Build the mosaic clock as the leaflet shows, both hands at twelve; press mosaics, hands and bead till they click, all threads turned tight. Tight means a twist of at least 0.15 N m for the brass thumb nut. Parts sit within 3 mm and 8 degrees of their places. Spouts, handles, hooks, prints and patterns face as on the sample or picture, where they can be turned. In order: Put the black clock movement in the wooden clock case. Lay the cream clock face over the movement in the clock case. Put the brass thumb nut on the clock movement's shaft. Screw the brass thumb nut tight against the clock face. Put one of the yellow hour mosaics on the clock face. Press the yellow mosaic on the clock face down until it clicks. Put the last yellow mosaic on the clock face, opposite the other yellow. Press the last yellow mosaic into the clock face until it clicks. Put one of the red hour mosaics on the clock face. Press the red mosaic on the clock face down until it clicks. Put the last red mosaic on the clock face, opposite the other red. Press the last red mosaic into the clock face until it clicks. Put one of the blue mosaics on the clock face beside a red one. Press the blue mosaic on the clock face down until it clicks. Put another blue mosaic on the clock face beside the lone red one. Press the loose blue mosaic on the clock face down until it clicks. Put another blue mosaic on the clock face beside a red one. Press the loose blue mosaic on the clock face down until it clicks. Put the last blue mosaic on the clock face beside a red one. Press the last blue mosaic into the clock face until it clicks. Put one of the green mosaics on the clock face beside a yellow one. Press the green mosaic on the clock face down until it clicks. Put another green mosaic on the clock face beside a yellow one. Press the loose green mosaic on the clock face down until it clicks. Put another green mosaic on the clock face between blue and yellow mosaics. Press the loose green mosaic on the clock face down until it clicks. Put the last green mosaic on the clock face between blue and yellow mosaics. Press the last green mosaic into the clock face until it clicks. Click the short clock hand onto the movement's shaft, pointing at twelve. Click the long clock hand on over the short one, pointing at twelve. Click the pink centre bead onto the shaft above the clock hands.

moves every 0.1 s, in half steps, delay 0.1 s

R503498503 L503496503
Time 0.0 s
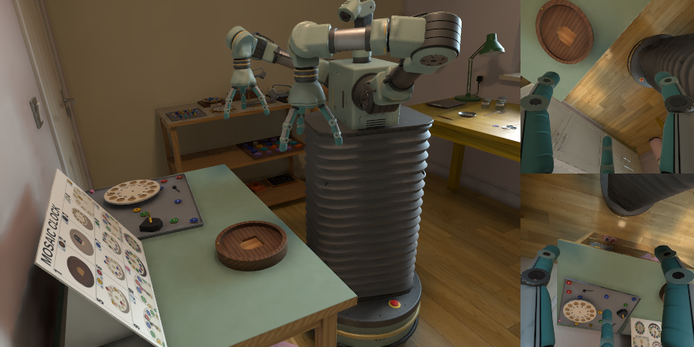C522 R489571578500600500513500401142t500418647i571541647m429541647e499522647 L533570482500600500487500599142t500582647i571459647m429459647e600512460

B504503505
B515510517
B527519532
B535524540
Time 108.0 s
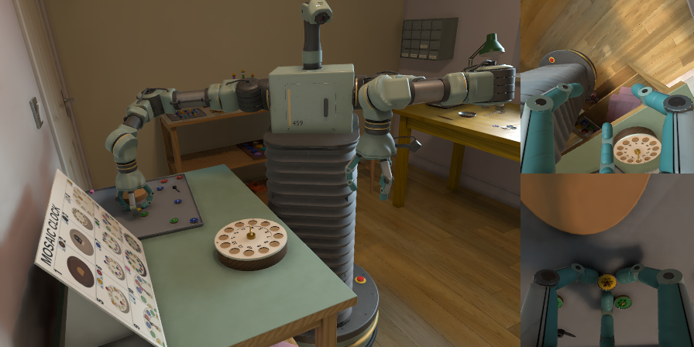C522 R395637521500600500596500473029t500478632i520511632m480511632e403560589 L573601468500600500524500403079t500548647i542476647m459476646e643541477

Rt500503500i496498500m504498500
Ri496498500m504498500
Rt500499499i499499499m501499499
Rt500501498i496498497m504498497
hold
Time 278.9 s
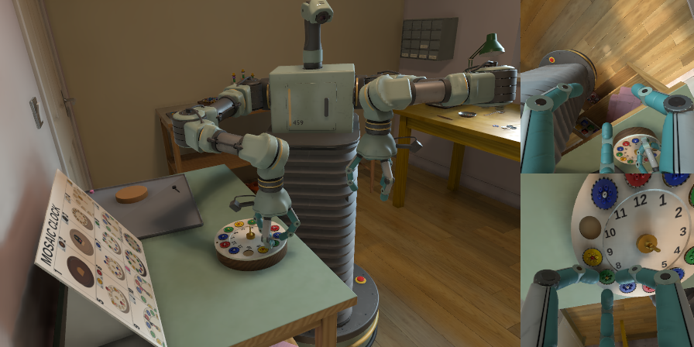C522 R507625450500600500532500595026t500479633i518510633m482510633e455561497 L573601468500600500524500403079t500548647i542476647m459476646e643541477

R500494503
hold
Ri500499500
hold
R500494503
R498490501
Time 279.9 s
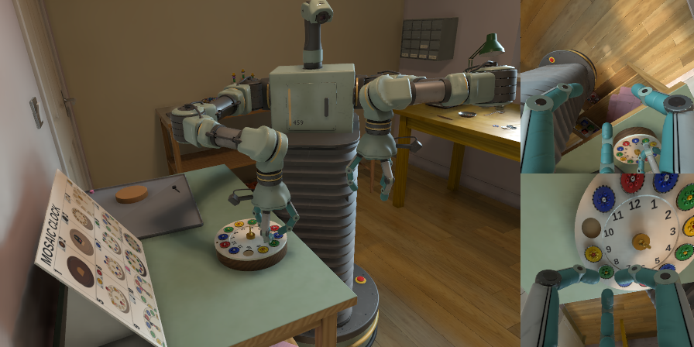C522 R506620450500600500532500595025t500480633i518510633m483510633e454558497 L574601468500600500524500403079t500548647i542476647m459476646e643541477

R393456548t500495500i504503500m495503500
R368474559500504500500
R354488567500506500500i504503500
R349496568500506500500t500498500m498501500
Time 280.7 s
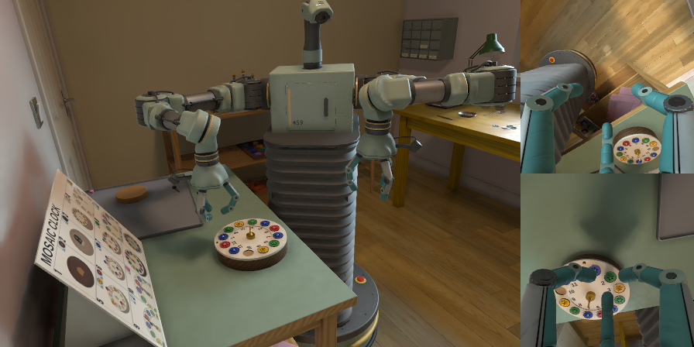C522 R465614468500600500538500593036t500474633i522513633m478513633e424553521 L573601468500600500524500403079t500548647i542476647m459476646e643541477

R351498569501510502500
R349498568501510502500
R349496568500510500500
R349498568500512500500
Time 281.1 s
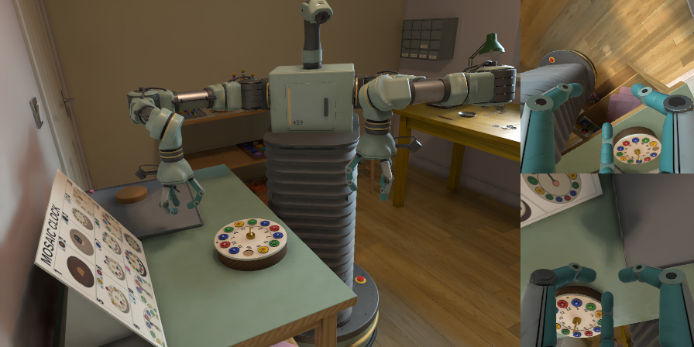C522 R441614479500600500543500590036t500474633i522513633m478513633e412552540 L573601468500600500524500403079t500548647i542476647m459476646e643541477

R349498568500512500500
R349498568501512502500
R349496568501510502500
R351496569501510502500
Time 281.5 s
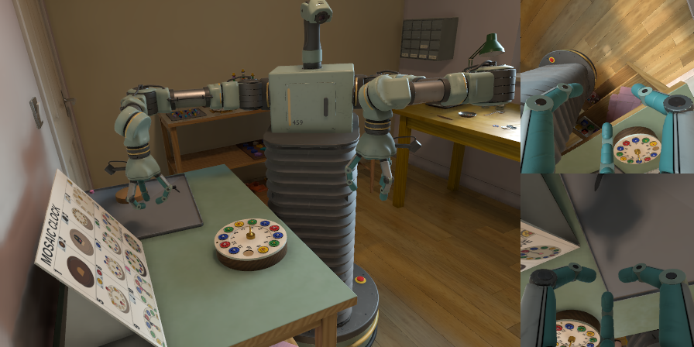C522 R416614489500600500548500587036t500474633i522513633m478513633e405553558 L573601468500600500524500403079t500548647i542476647m459476646e643541477

R352498568500510500500
R352500568500508500500
R364518563498508501500
R383546555500506503500
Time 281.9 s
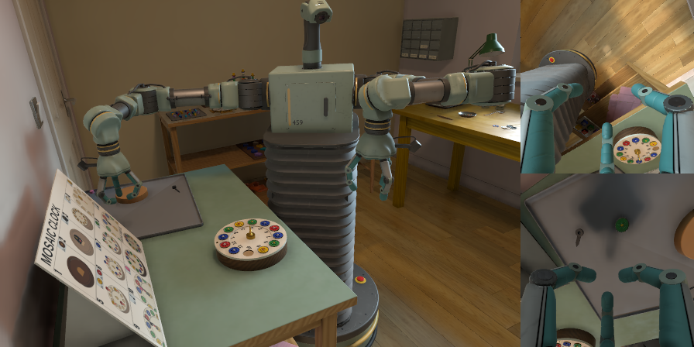C522 R391614500501600500553499585036t500474633i522513633m478513633e403554569 L573601468500600500524500403079t500548647i542476647m459476646e643541477

R416572541500506503500
R452582524
R481570511
R495548504
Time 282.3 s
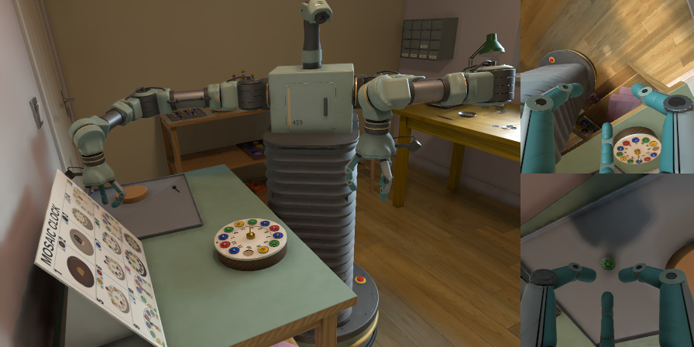C522 R377626506501600500555500583036t500474633i522513633m478513633e403557572 L573601468500600500524500403079t500548647i542476647m459476646e643541477

R501524502
hold
hold
R503498503
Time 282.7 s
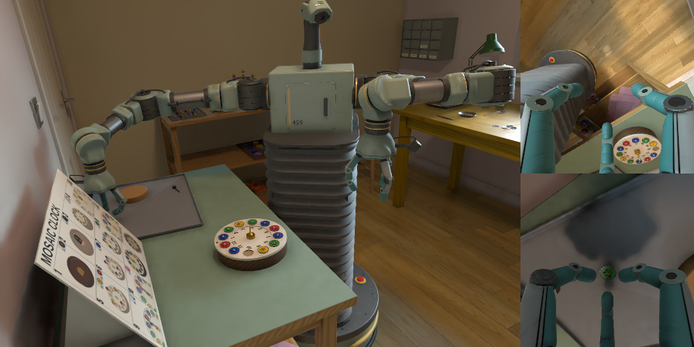C522 R377631506500600500556500583036t500474633i522513633m478513633e403559571 L573601468500600500524500403079t500548647i542476647m459476646e643541477

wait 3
R503496500
R506496500
hold
R506496500
hold
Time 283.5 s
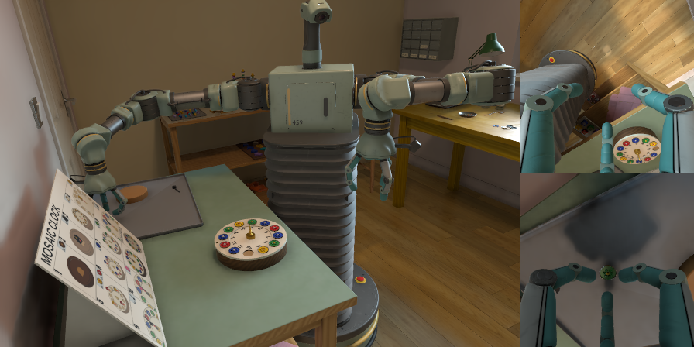C522 R377631506500600500555500583036t500474633i522513633m478513633e403559571 L573601468500600500524500403079t500548647i542476647m459476646e643541477

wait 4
R503502503
R503508503
R501520504
R501528504
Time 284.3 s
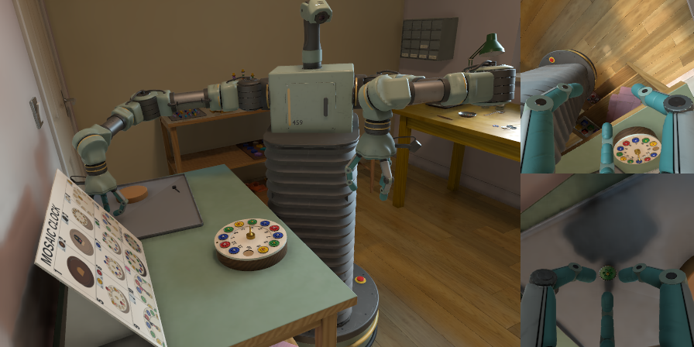C522 R378632506500600500556500583036t500474633i522513633m478513633e403559571 L573601468500600500524500403079t500548647i542476647m459476646e643541477

R501528504
R503520503
R501510502
hold
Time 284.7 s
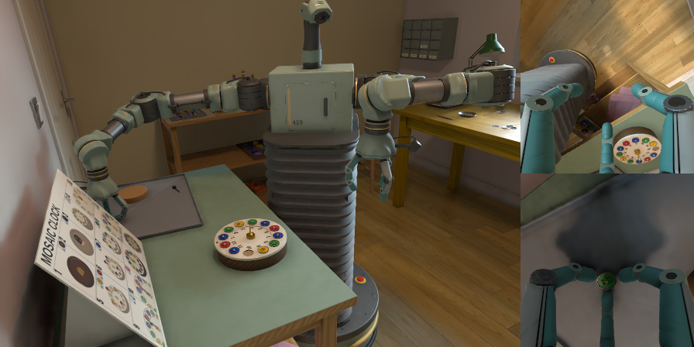C522 R377636507500600500556500583036t500474633i522513633m478513633e403560571 L573601468500600500524500403079t500548647i542476647m459476646e643541477

hold
Rt500505500i496498500m503498500
Rt500506500m504497500
Ri496497500
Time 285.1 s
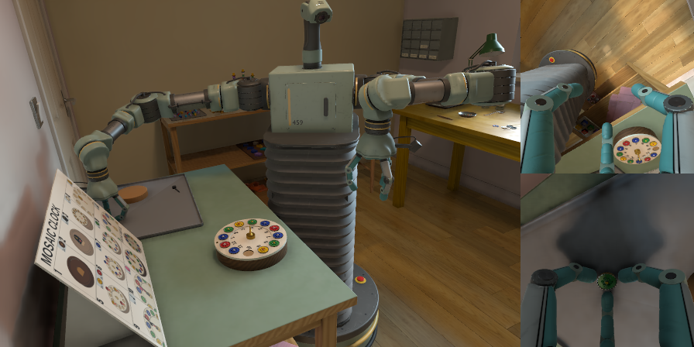C522 R377637507500600500556500583032t500477633i521512632m479512633e403561571 L573601468500600500524500403079t500548647i542476647m459476646e643541477

R503498503t500504500i496497500m504497500
Ri496497500m504498500
Rt500498500i500499500m501500500
Rt500500498i497498498m502499498
Rt500501498i496498497m503498497
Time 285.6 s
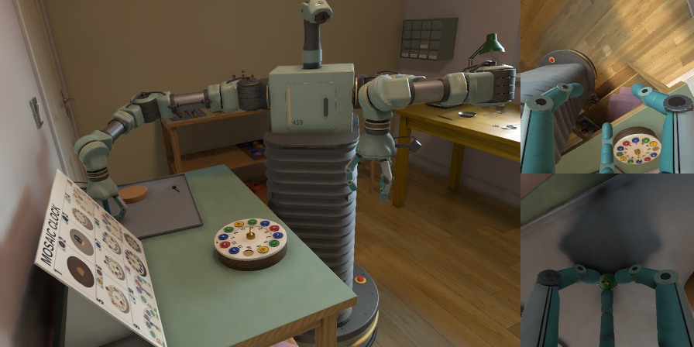C522 R377636507500600500556500583025t500480633i518510633m483510633e403561571 L573601468500600500524500403079t500548647i542476647m459476646e643541477

Rt500503498i495498498m504498498
Rt500503499
Ri496498499
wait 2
R501492502
R503482500
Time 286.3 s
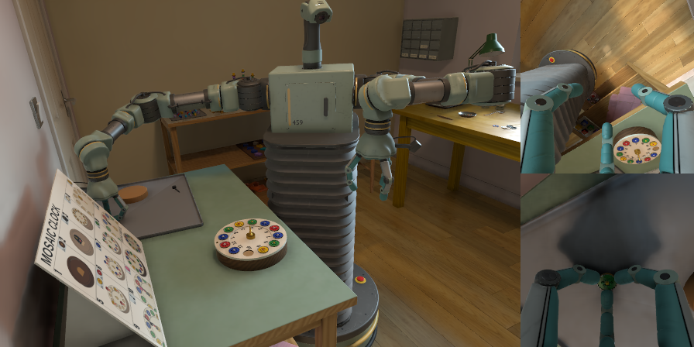C522 R377637507500600500556500583024t500480632i517510632m483509632e403561571 L573601468500600500524500403079t500548647i542476647m459476646e643541477

R507460499
R518436493500502500500
R548424476500504500500
R582424455500506500500
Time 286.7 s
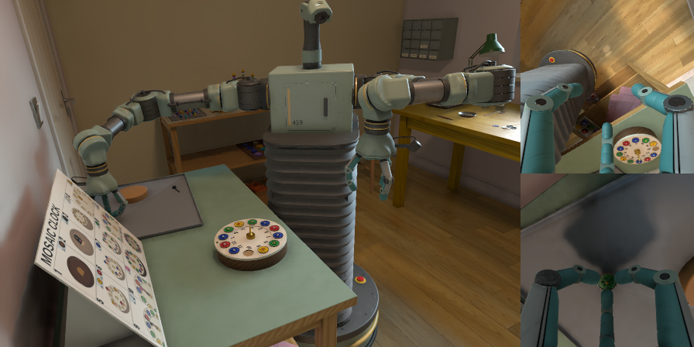C522 R379631506500600500556500583024t500480632i517510633m483509632e403559572 L573601468500600500524500403079t500548647i542476647m459476646e643541477

R618444434500508500500
R637464423500510500500
R647482419502512499500i496497497e512492423 Le496504498
R650492417502514499500
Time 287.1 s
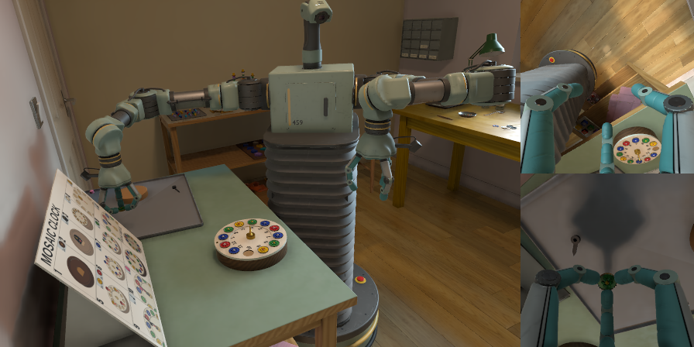C522 R397622496500600500560500580024t500480632i517510633m483509632e403557567 L573601468500600500524500403079t500548647i542476647m459476646e643541477

R652496415500516500500
R653496417500518500500
R653496417500520500500
R653496417500520500500
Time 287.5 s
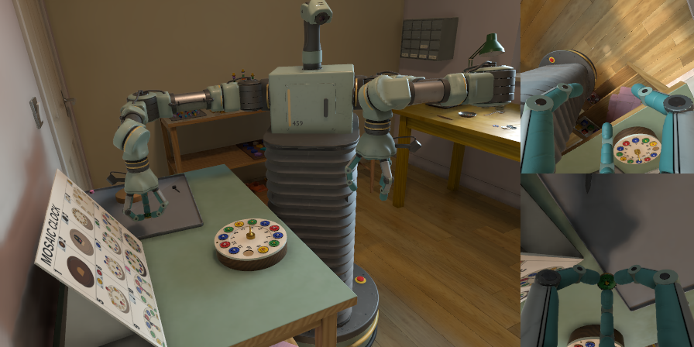C522 R421622482500600500567500575023t500480632i517509632m483509632e407556553 L573601468500600500524500403079t500548647i542476647m459476646e643542477

R652498415499520498500i497497498m502498499
R652498415499520498500
R652496415499520498500
R651498418500520500500
